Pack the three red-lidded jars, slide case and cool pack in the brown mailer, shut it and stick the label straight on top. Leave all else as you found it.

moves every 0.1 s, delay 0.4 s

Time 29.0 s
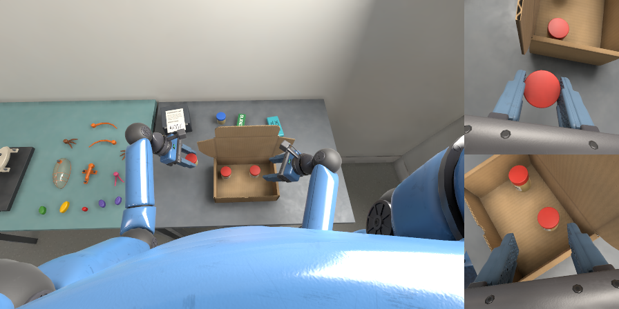C564 R538693328440578516528501596065e548650243 L468693334557582503504501400041e444650253

R527519510501493503500 L563499496
R516511506 L564500498
R507505502 L564500498
R501501500500500500500 L563499498
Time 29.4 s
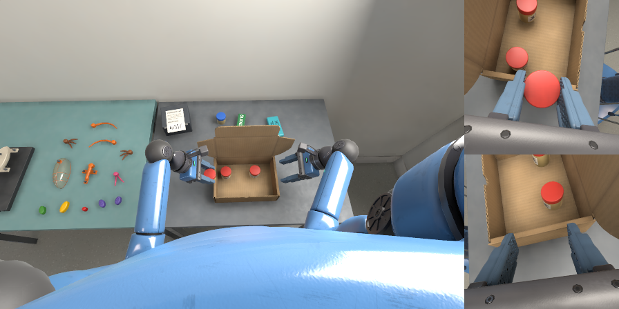C564 R554702331431572498497500600065e555651261 L494692322557582502503500400041e447651242

R500500500 L559499499
L553500500
L540500500
L525499500
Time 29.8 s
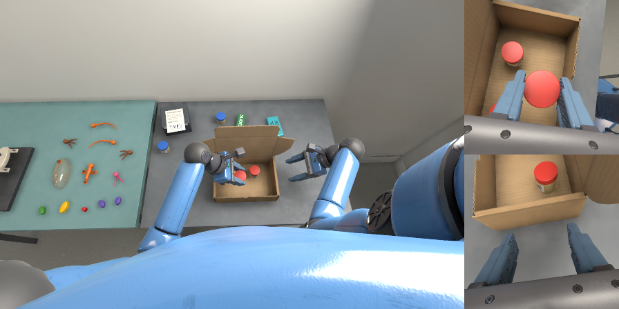C564 R557704332430572497496500600065e558651265 L518692322557582502503500400041e451651248

L512499499
hold
hold
hold
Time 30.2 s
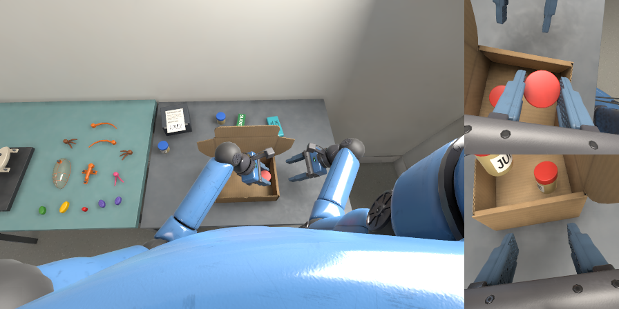C564 R557705332430572497496500600065e557651265 L535692321558582502503500400041e457649253

L500508501
L500517500
L500530500500499501500
L500540499
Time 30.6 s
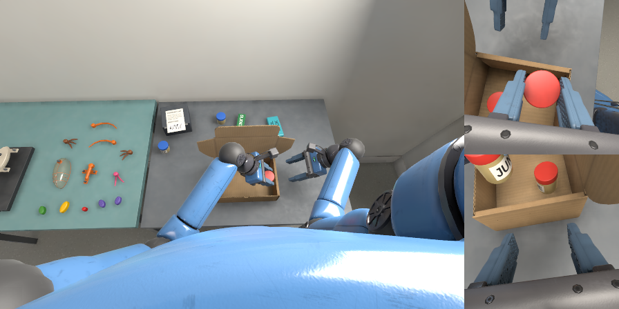C564 R557704332430572497496500600065e558651265 L536692321558582502503500400041e458649254

L499538499
L499530499
L500522500
L500515500500500500510
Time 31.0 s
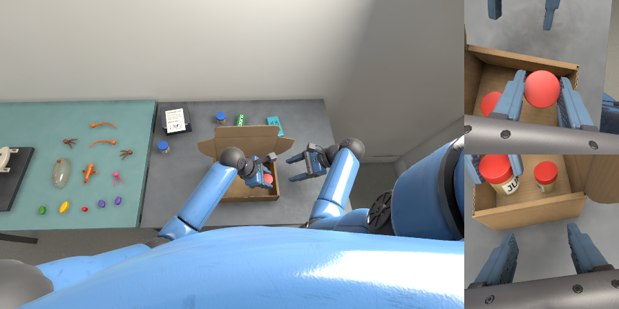C564 R557704332430572497496500600065e558651265 L536704321557582502504500400041e458649254

L499507500
hold
hold
hold
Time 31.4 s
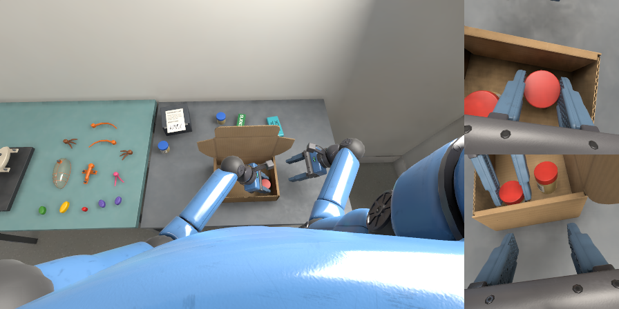C564 R557704332430572497496500600065e558651265 L536715321557582502504500400041e458649255

hold
hold
hold
L500493500
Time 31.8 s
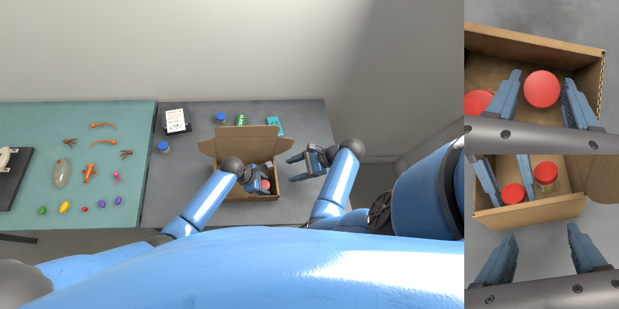C564 R557704332430572497496500600065e558651265 L535715321557582502504500400051e458649255

R499500500 L499483500
R496503499 L497468500
R493508499 L492458500500499500500
R489513499500499500500 L476462501500493500500
R486515499 L459473502500487500500
R483514499 L446486503500482500500
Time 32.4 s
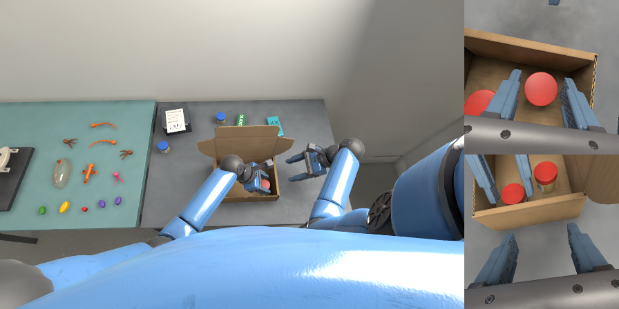C564 R556705332430572497496500600065e557651265 L535708321557582502504500400051e457649254

R481511499 L439494504500480500500
R479507498 L437497504499479500500
R478502498 L436497504499479501500
R477500499 L436498504500479501500
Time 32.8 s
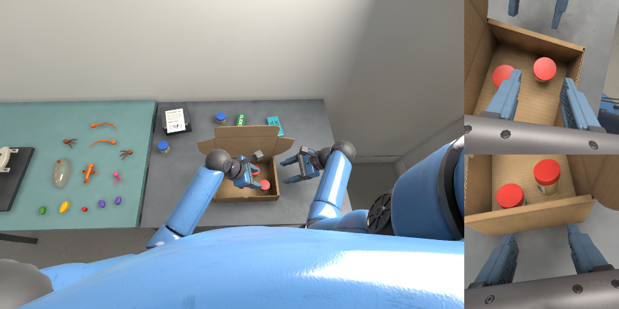C564 R549712332430572496495500600065e556651264 L516695322555582515525500403051e450651244

R477500499 L436498505500479501500
R477500499 L435498505500478501500
R476500499 L435498504500478500500
R476499499 L435498504500479500500
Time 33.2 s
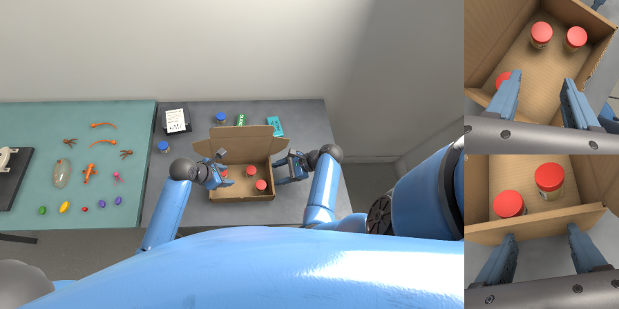C564 R541713331430572497495500600065e554651261 L491693324549582528550500414051e445651229

R476499499 L435498503500479501500
R476500498 L435498503499478501500
R476500498 L435498503499478501500
R475500499 L434497504500479501500
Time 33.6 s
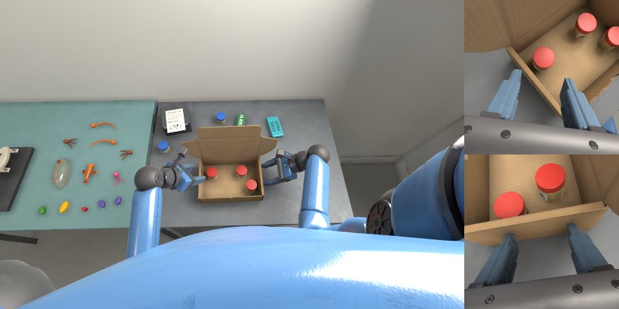C564 R529713331431572497495500600065e553651258 L460692326537582544577499437051e448650222

R475499499 L434498503500479501500
R475499499 L434498503500478501500
R475500499 L434498502499479501500
R475500499 L438498502499480501500
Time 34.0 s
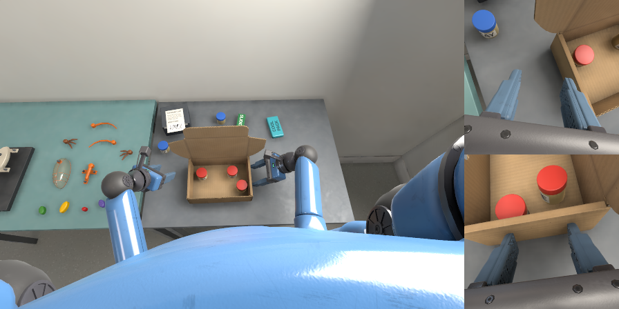C564 R518713330431572497495500600065e552651255 L432691327521582552593499464051e452650223

R476500498 L445498502500482501500
R478500498 L460499501500487501500
R480499499 L475499500500492501500
R486498500 L488500500
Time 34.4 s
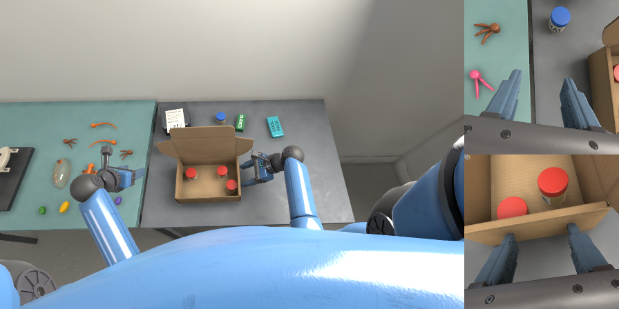C564 R509713330431572497495500600065e552651254 L408689328506583556599499490051e451651231

R492497500
R501493500 L500499500500499500500
R508489500
R514486500 L500500500
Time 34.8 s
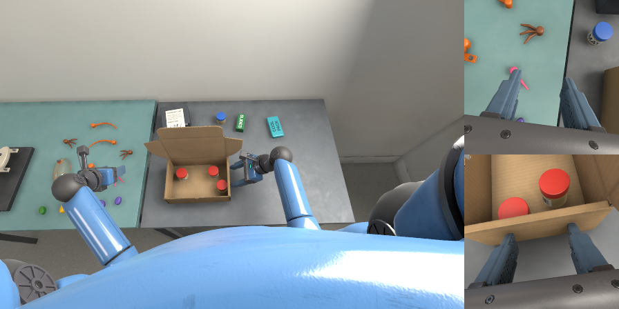C564 R501713329431572497495500600065e553651255 L396689328498583556600500503051e448651235

R516484500500499500500
R514487501
R510491501
hold
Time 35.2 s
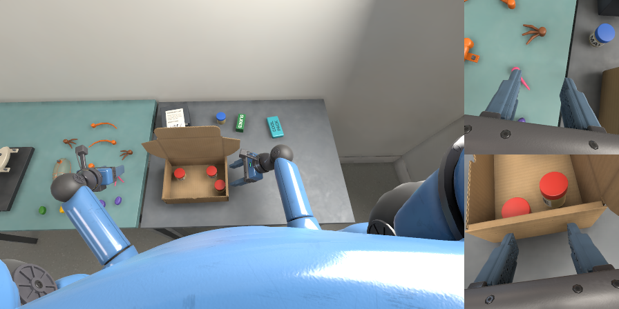C564 R503709329430572497496500600065e553651253 L396689328498583556600500504051e448651235

R501499500
hold
hold
R503499505500504500520 L507500499500503500500
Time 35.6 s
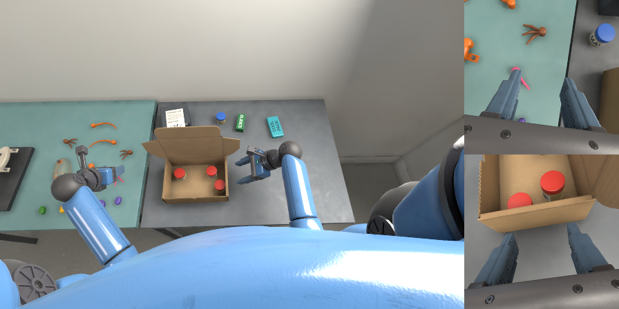C564 R508704330430572496495500600065e553651253 L396689328498583556600500504051e448651235

R508499513500509499500 L516501499499508500500
R517498524499516499500 L531503499499514501500
R524497535499523499500 L544505499499520501500
R530497543499529499500 L554506498499525501500
R535497548499533498500 L560506497499528501500
